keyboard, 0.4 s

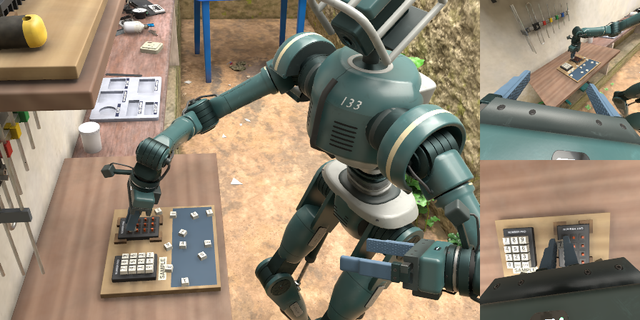R -246 827 848, -33 94 -9, -25 0 97, 14. L 201 543 498, -84 30 46, 55 44 71, 110. Base. Camera 900, 2 60 80, 100 -3 0

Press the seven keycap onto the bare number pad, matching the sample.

R> a9 f2 w8 e7 x5
